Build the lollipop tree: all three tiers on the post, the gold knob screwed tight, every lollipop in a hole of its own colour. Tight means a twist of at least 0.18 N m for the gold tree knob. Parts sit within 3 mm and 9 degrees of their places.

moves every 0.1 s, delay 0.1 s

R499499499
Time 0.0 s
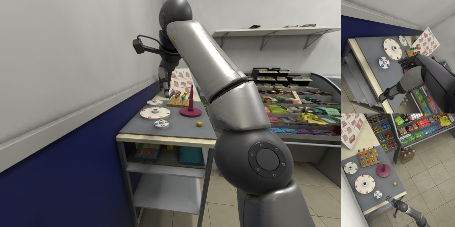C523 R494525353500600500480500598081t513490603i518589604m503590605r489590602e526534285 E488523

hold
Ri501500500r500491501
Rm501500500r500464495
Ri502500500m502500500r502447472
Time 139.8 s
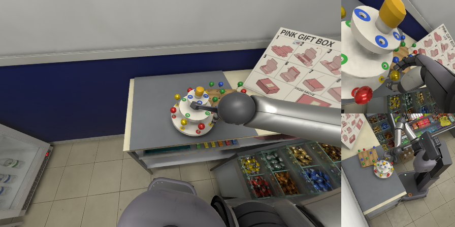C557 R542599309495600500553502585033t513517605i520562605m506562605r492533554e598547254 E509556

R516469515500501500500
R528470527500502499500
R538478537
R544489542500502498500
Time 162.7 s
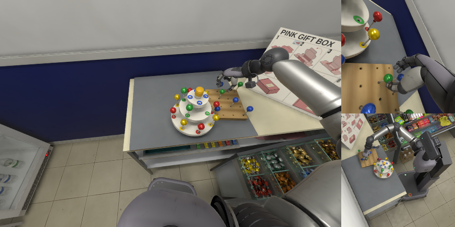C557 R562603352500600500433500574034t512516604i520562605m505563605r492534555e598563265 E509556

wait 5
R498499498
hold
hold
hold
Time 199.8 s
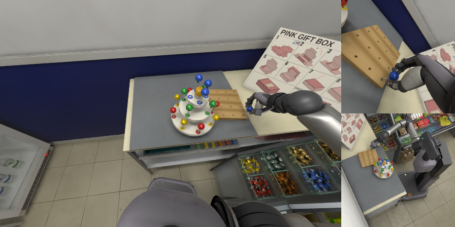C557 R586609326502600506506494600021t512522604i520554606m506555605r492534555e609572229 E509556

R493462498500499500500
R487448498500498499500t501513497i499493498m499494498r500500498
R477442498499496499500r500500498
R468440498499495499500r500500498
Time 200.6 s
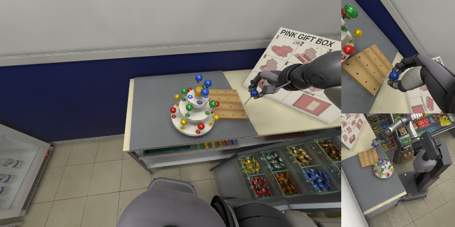C556 R571579324504600505499495600019t512523604i520554606m505555605r492534549e605556237 E509556

R447452497499495500500r500501499
R446453497499495499500
R445454497499495499500
R445456497498495499500r500501499
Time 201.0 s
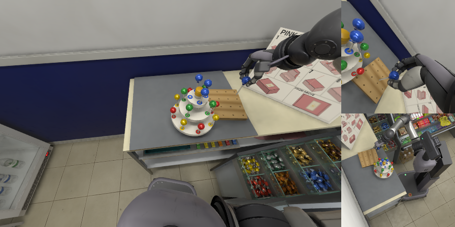C556 R555564324504600504493496600019t512523604i520554606m505555605r492535548e599542244 E509556

R444457497498495500500
R443458497499495500500e467465520
R441461496499495500500e465468520
R440468496499495500500e463471519
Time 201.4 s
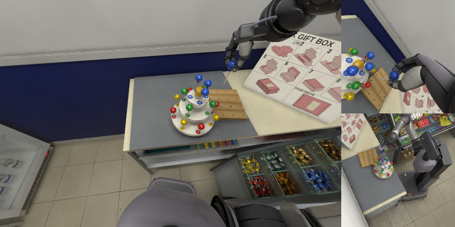C556 R537550323504600503488498599019t512523604i520554606m505555605r492535547e588530250 E509556

R443490497499494499500e469479517
R449514497499493499500e478489515
R463538498499493499500e492500513
R477552499498494500500e502507511
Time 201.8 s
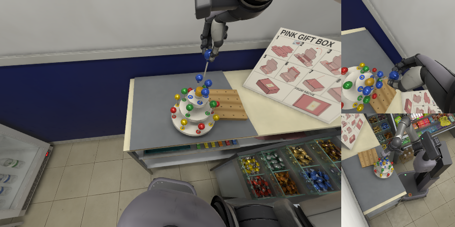C556 R520547322505600502481499598019t512523604i520554606m505555605r492535547e580525255 E509556

R489551499e508510508
R495542499499497500500
R498526499500498500500
hold
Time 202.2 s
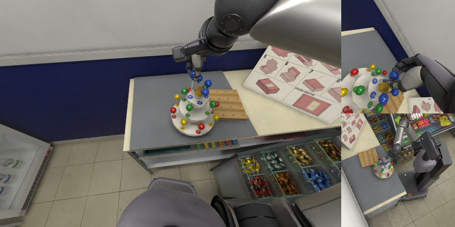C557 R516563321505600500477501597019t512523604i520554606m505555605r492535547e582528257 E509556

hold
hold
hold
R498502500499500499500
R498504501
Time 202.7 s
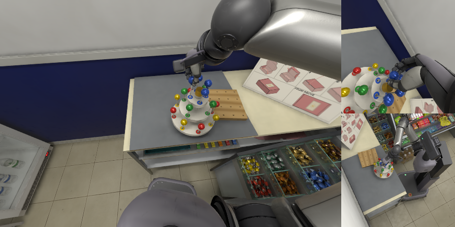C557 R516565321505600500476501597019t512523604i520554606m505555605r492535547e582528257 E509556

R498507501498500499500
R499509500
R500510500
R500510500t500509497i499494498m500495498
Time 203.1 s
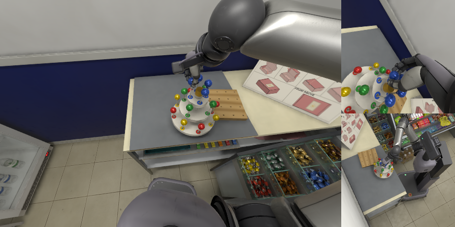C557 R516567321506600499476503597019t512523604i520554606m505555605r492535547e582529258 E509556

R500509500t500503499i500498499m500498499
R499507500t500499500i500501500m500501500
Rt500499500i500503500m500503500
Rt500497500i500504500m500504500
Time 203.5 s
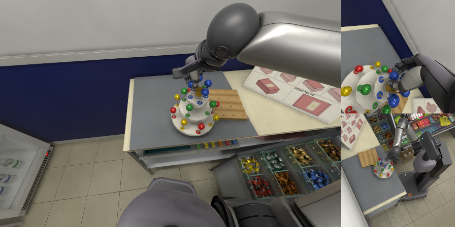C557 R516570322506600499476503597023t512521604i520556605m505556605r492535547e583529258 E509556

Rt500496500i500504500m500504500
Rt501496500i500506500m500505500r500499504
Rr500498505
Rr500498505
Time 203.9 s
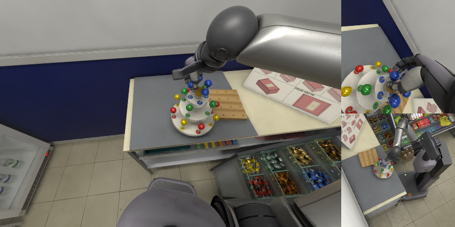C557 R516571322506600499476503597033t512517604i520562605m505562605r492534551e583529259 E509556

R499494499r500500504
R499484499r500500503
R501469495
R506454487e501494487
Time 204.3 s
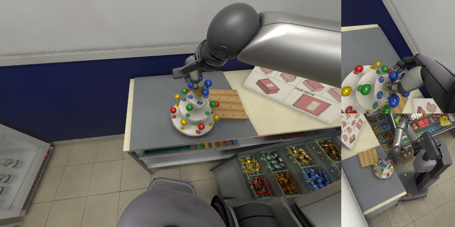C557 R516568321506600499476503597034t513516604i520563605m505563605r492534555e582528258 E509556

R513448475e508496479
R521453463e515501472
R524469460e520506470
R521490465e521511475
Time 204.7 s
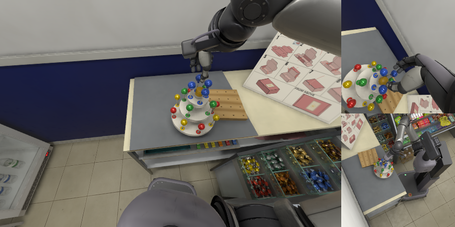C557 R521553314506600499476502597034t513516604i520563605m505563605r492533555e586528250 E509556

R514503475
R507506487
hold
hold
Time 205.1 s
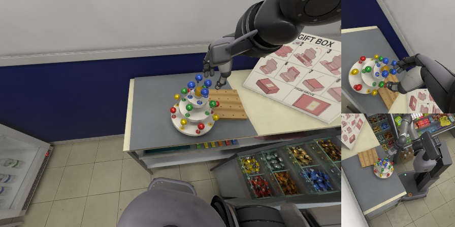C556 R525552306506600499476502597034t513516604i520563605m505563605r492533555e590531246 E509556

hold
hold
hold
hold
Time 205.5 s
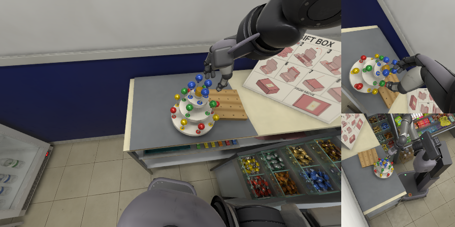C556 R526553306506600499476503597034t513516604i520563605m505563605r492533555e590531245 E509556

hold
hold
hold
hold
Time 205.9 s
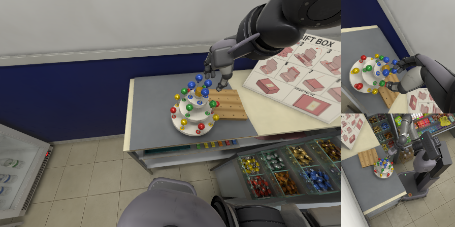C556 R526553306506600499476503597034t513516604i520563605m505563605r492533555e590531245 E509556

done
